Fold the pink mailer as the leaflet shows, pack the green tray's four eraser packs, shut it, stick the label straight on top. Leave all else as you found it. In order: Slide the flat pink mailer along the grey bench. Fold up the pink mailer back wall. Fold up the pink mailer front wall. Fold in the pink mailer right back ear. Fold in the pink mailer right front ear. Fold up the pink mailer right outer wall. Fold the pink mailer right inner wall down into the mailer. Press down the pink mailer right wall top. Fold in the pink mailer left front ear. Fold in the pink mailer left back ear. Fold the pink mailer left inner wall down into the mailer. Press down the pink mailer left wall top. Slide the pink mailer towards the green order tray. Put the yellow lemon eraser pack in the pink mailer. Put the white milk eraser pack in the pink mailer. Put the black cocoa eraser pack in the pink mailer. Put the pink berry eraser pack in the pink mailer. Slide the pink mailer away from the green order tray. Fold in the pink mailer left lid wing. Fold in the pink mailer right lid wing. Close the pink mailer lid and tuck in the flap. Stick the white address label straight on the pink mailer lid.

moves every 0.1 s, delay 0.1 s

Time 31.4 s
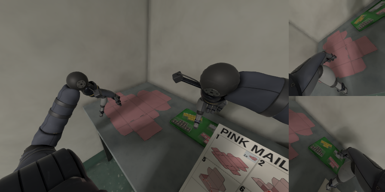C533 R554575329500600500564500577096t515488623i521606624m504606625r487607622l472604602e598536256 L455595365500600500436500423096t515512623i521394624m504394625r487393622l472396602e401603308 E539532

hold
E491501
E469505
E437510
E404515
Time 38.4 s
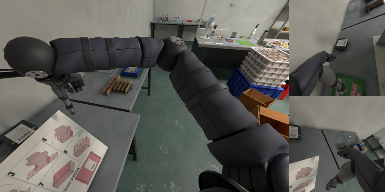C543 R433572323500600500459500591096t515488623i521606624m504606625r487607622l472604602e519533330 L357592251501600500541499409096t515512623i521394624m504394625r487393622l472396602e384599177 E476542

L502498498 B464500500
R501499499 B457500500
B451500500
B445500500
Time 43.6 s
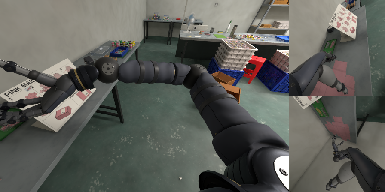C543 R424534298426442467454581463096t515488623i521606624m504606625r487607622l472604602e546557339 L357591251500600500541500409096t515512623i521394624m504394625r487393622l472396602e384599177 E476542

R518485561437516502500
R522498566436516502500
R526511568437516503500
R530524566438517503500e525519493
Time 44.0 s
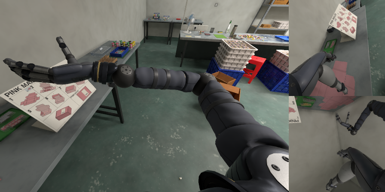C543 R433529327428445544438521424096t515488623i521606624m504606625r487607622l472604602e557566338 L357591251500600500541500409096t515512623i521394624m504394625r487393622l472396602e384599177 E476542

R533536561439518503500e525514493
R536545554441519504500e523513492
R539552545444520505500e523511492
R542556535447521504500
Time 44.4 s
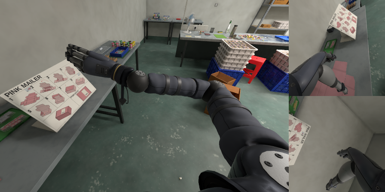C543 R448548354448504586421458455096t515488623i521606624m504606625r487607622l472604602e568573335 L357591251500600500541500409096t515512623i521394624m504394625r487393622l472396602e384600177 E476542

R543558524449521504500
R543556514452522504500e519508491
R543554505455522503500e518505491
R542550497459522502500e516503492
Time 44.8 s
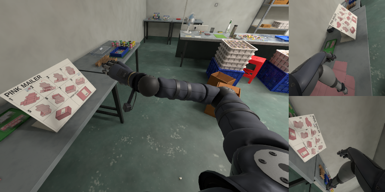C543 R467575363472563572421442520096t515488623i521606624m504606625r487607622l472604602e578577331 L357591251500600500541500409096t515512623i521394624m504394625r487393622l472396602e384599177 E476542

R541545490463522500500e514503493
R538539486468521499500e512504493
R535533484472520499500e511501494
R531528483475518498500e509501495
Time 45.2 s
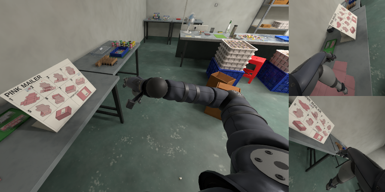C543 R483593358487591540434462564096t515488623i521606624m504606625r487607622l472604602e585579327 L357591251500600500541500409096t515512623i521394624m504394625r487393622l472396602e384599177 E476542

R527521483479515497500
R524517484483513496500
R520513486487511497500
R515509489490508498500
